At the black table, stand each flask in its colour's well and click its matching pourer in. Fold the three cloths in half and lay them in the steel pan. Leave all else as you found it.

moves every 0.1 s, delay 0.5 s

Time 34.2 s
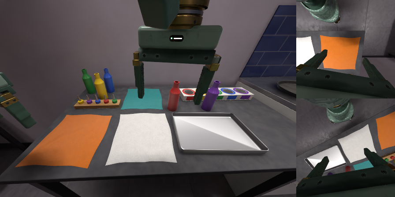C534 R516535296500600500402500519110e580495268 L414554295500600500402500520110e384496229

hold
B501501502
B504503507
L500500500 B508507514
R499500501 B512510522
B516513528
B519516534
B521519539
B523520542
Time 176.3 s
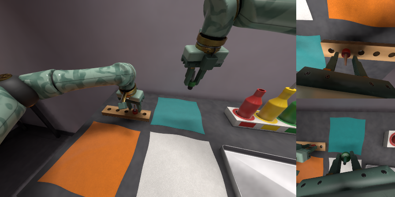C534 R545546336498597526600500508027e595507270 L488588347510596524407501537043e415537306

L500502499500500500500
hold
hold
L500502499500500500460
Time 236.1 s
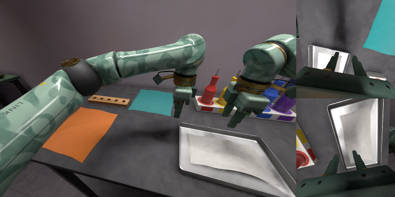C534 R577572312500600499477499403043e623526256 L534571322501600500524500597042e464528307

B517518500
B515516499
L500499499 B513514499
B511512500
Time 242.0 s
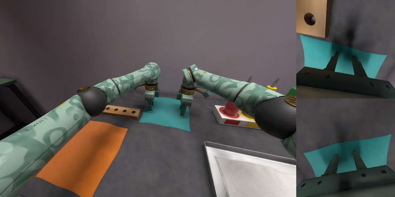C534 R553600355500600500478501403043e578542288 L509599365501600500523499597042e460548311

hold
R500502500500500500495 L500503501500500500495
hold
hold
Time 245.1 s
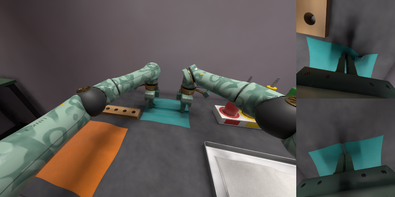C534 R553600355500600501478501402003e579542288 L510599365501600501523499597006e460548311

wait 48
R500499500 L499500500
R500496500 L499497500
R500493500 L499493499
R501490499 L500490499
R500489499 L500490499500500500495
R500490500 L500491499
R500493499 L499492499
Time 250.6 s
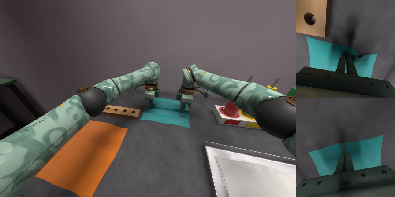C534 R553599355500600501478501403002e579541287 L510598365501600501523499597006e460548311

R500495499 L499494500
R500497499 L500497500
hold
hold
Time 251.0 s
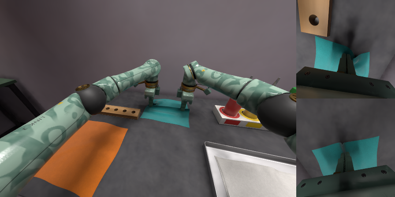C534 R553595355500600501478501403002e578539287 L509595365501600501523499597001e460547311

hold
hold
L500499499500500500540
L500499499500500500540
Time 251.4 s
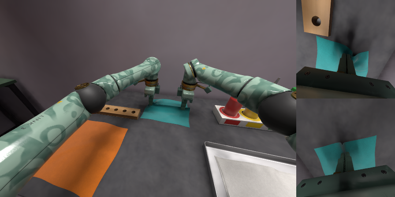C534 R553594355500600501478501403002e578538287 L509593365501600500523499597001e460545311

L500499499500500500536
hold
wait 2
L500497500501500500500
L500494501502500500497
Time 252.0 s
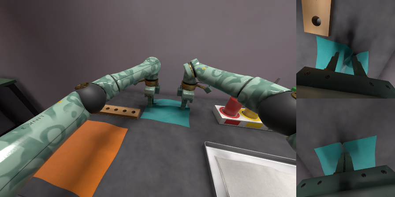C534 R553594355500600501478501403002e578538287 L509593364501600500523499597046e460545311

L500492503504500499500
L501491505506500498490
L503490509509501498500
L504491512512501497486
L505495514514500496500
L505499516516500496488
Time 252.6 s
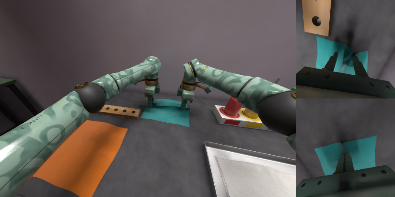C534 R553594355500600501478501403002e578538287 L510592365501600502523498597045e460545311

L505501516516500496500e486504502
L505502516515500496492e487504501
L505504514513500497500
L503508512510500498500
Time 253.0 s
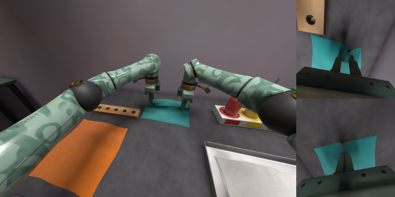C534 R553594355500600501478501403002e578538287 L511588369504599515523485596021e456544312

L503510510506500499500
L503511508503500499500
L502510505
L501509503
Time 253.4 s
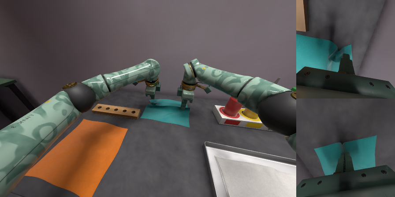C534 R553594355500600501478501403002e578538287 L513588376510593536522463590000e450546312

L500508502
L500506501
L500505499
L500504499
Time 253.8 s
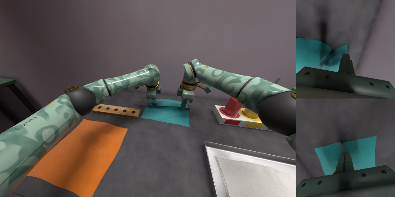C534 R553594355500600501478501403002e578538287 L514593380511589545521453586000e450549312

L500504499
L500503499
R500499500 L500504500
hold
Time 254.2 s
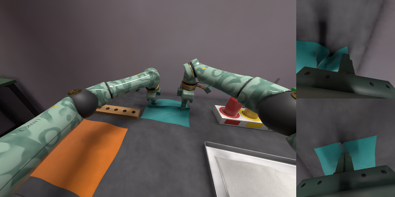C534 R553594355500600501478501403002e578538287 L515596382512588545520453586000e451551312

hold
R500500500
hold
hold
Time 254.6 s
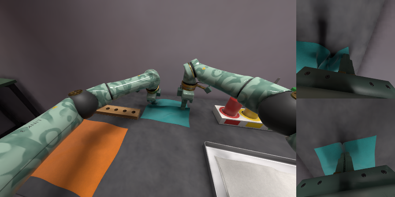C534 R553594355500600501478501403002e578538287 L515598382512588546520453586000e451552312

L500504502
L500504504
L500504507500500500500
L501503510
L501503512
L501503512
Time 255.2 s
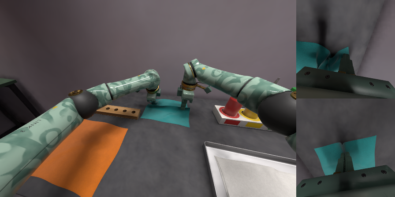C534 R553594355500600501478501403002e578538287 L515598382512588546520453586000e451552312

L500503512
L500503512
L500503512
L500503511
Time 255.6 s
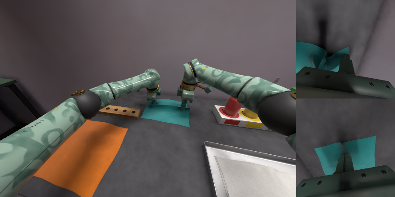C534 R553594355500600501478501403002e578538288 L515598384512588545520453586000e454552312

L500503510
L500503508
L499503506
hold
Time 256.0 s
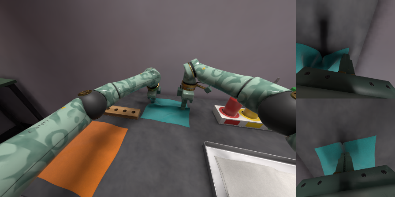C534 R553594355500600501478501403002e578538287 L516598389512588545520453586000e459551311

L499503502
hold
hold
L499501501
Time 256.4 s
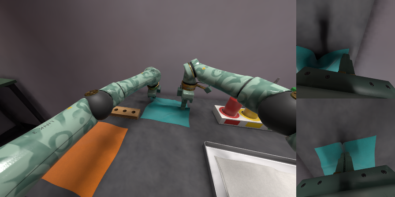C534 R553594355500600501478501403002e578538288 L516598392512588545520453586000e465551310

L499499500
L499494499499500500500
L498489497498500501510
L499485493496500501507
L498485488494500501505
L497486484492500502500
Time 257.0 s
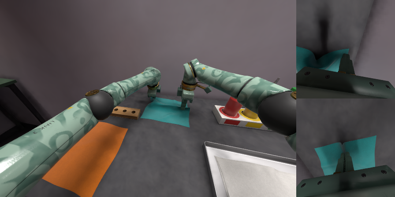C534 R553594355500600501478501403002e578538287 L516598392512588545520453586000e466550310

L495486481489500503513
L495488476486500504500
L495490473484500504512
L493493471484500504500
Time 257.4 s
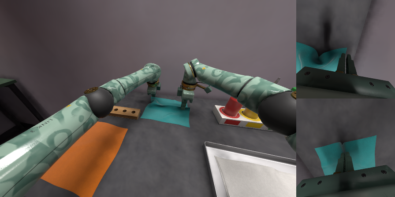C534 R553594355500600501478501403002e578538287 L515593391511590542521457588004e466548309

L493495471485500504508
L493496474487500503500
L495497478490500502503
L496499483493500502500
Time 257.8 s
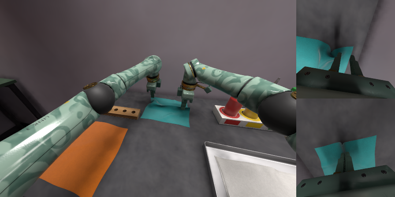C534 R553594355500600501478501403002e578538287 L513588382507596526523473594038e468544309

L497500489495500502500
L498500494
hold
hold
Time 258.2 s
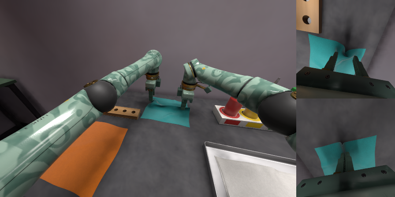C534 R553594355500600501478501403002e578538287 L511586371502600506524493597050e470541308

hold
hold
L500501498500499500492
L498504498500499499472
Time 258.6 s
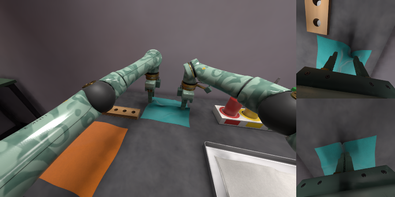C534 R553594355500600501478501403002e578538287 L510586368500600501524499597050e469542308

L496508498
L495510498499500500486e489505503
L495512498e491505502
L495512498500500500494
L496512497
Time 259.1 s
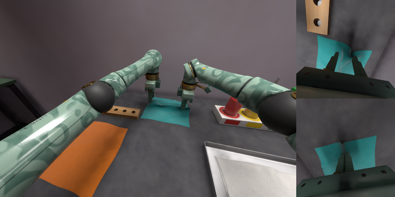C534 R553594355500600501478501403002e578538287 L510586367500600501523499597027e468543309

L497511498
L498510499
L499508499
L499506499
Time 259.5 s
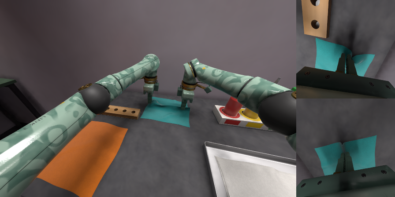C534 R553594355500600501478501403002e578538287 L508591367501600500523500597000e464545310

L500505499
L500505499
L500505499
L499503499
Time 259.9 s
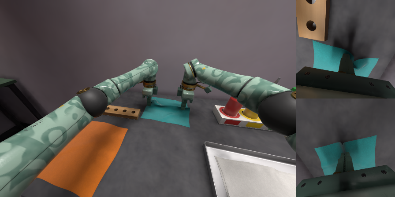C534 R553594355500600501478501403002e578538287 L507596366501600500523500597000e460549311

L499503498
L499503496
L498503494499500500500
L497503492
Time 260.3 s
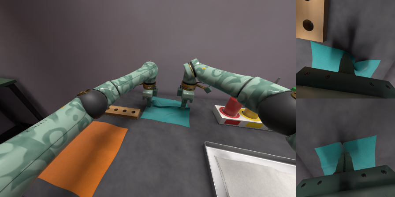C534 R553594355500600501478501403002e578538287 L507598366501600500523500597000e460551311

L496503491
L496504491
L496504491
L495504491
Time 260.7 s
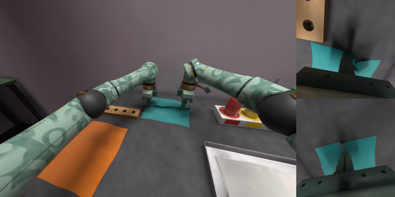C534 R553594355500600501478501403002e578538287 L507598366501600501523499597000e459551311

L496504491
L496504493
L497504495
L498504496
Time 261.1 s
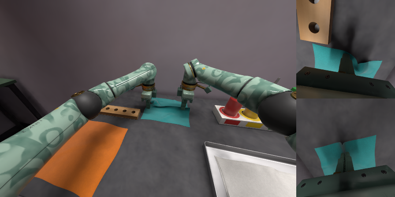C534 R553594355500600501478501403002e578538287 L505598363501600501523499597000e454552312

hold
hold
hold
L499502498
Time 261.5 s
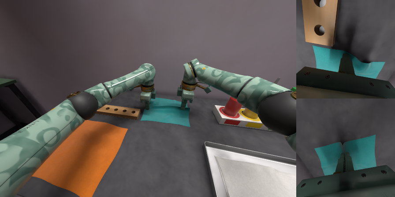C534 R553594355500600501478501403002e578538287 L504598361501600501523499597000e450553312

L499499498
L499494498
L500489499499500500510
L503487500
L507488502500500501516
L510490504
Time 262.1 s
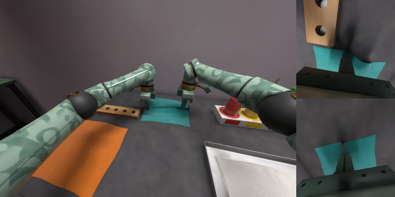C534 R553594355500600501478501403002e578538287 L504598360501600500523500597000e450553312

L512492505500500500513
L512492506
L510493505500500500505
L508495503
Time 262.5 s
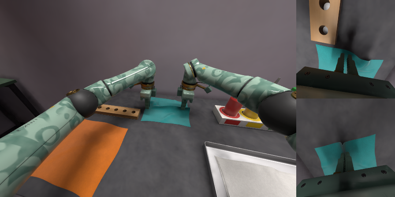C534 R553594355500600501478501403002e578538287 L505594360501600499523501597024e451551312

L505497502501500500500
L502498501
hold
hold
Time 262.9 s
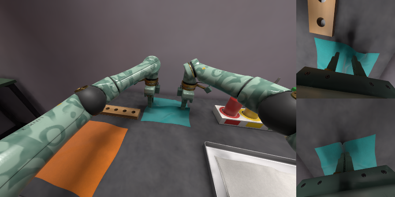C534 R553594355500600501478501403002e578538287 L510591363501600499523501597044e460547311

hold
hold
hold
L500500500
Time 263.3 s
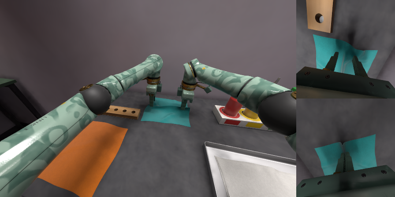C534 R553594355500600501478501403002e578538287 L512590364501600499523501597044e464546310

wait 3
L499501500
L500503501500500500495
L500505502
L501507502501500500495
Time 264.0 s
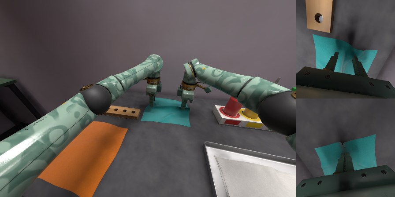C534 R553594355500600501478501403002e578538287 L512590364501600499523501597044e465546310

L501508502
L500508502
L501507501
L500505500
L500505500
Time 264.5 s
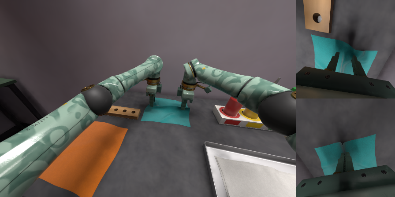C534 R553594355500600501478501403002e578538287 L512592365500600499523501597039e466546310

L500505500
L500504499
L499504499
L499504499
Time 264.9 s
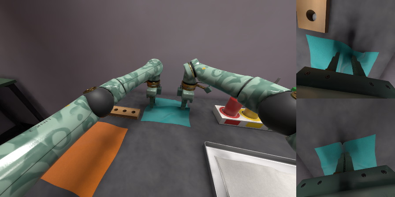C534 R553594355500600501478501403002e578538287 L512595366500600500523500597037e467548309

L500503499
L500503499
L500504499
hold
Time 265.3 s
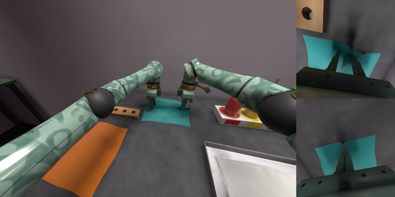C534 R553594355500600501478501403002e578538287 L512598366501600500523500597037e467549309

hold
L500504499500500500492
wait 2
L500504500
L500504500500500500494
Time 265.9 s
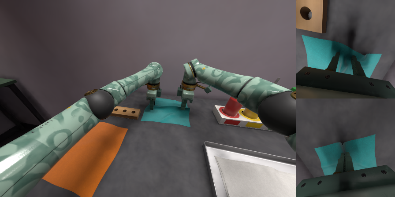C534 R553594355500600501478501403002e578538287 L512599366500600500523500597037e466550310

hold
hold
hold
L500504500500500500493
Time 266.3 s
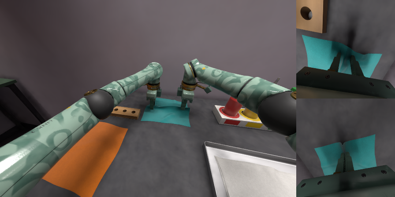C534 R553594355500600501478501403002e578538287 L512599366500600500523500597029e466550310

hold
hold
hold
L500504500500500500493
hold
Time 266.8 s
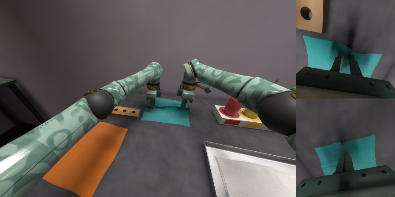C534 R553594355500600501478501403002e578538287 L512599366500600500523500597024e466550310

hold
hold
L500504500499500500496
hold
hold
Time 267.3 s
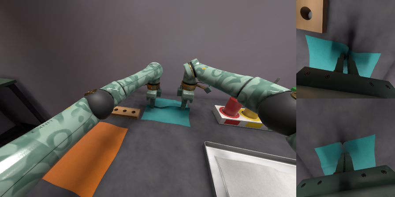C534 R553594355500600501478501403002e578538287 L512599366500600500524499597012e466550310

hold
L500504499500500499495
hold
L500504500500500500500
hold
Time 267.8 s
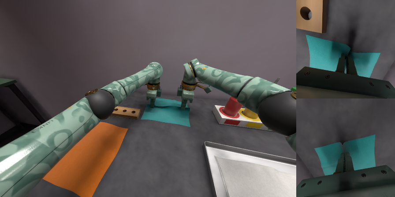C534 R553594355500600501478501403002e578538287 L512599366500600500524500597007e467550309

hold
hold
hold
hold
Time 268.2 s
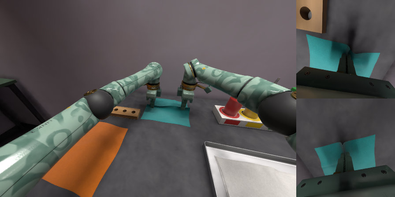C534 R553594355500600501478501403002e578538287 L512599366501600500524499597002e466550310

L500502499
L499500499
R500499500 L499497499
R500497499 L499492498
R500495499 L498486498
R500493499 L498483498
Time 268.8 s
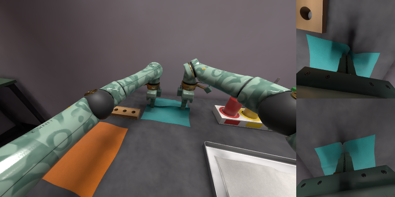C534 R553594355500600501478501403002e578538287 L512599366501600500524499597002e466550310

R500490499 L498480498499499500500
R500486499 L499479498
R500481499 L499477498
R500478499 L499476498
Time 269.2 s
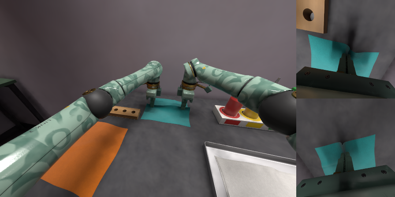C534 R553593355500600501478501403002e578538287 L511596365501600500524500597002e465549310

R500477499 L499475498
R500475499 L499475498
R500475499 L499475499
R499475498 L499476498
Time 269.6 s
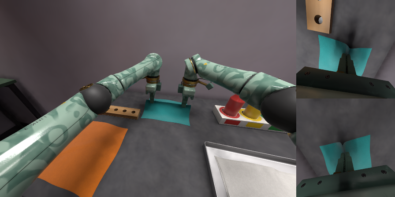C534 R553588355500600501478501403002e578536287 L511588365501600500523500597002e465545310

R499477496 L499476496
R499478494 L498477494
R498479491 L497479490
R497481487 L497481488
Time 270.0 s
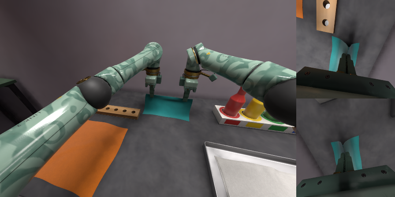C534 R553578355500600501478501403002e576530286 L511578365501600499523500597002e466539309

R497485483500499499500 L496485485e479493503
R497489481 L496489481
R495492479 L495493478
R494496477 L494496477
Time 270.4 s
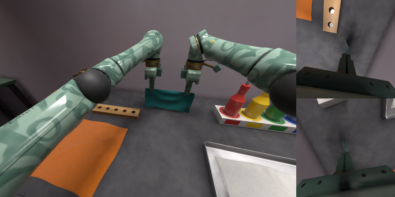C534 R553568354500600501478501403002e574525285 L510568363501600500523500597002e467534308

R495498476 L494498476
R495499477 L495499477
R496499480 L495500479
R496499484 L496500483
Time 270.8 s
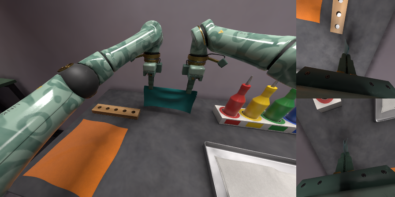C534 R551563347501600501478501402002e581520282 L508562356500600500523500597002e459531310

R497500488 L497500488
R498500492 L498500492
hold
R500499498
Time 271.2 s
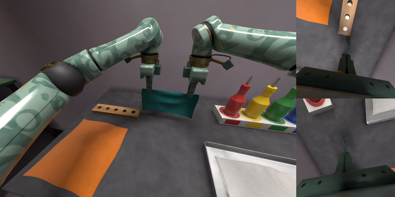C534 R549562337501600501478502402002e589518279 L506561347500600500523500597002e448530311

hold
hold
hold
hold
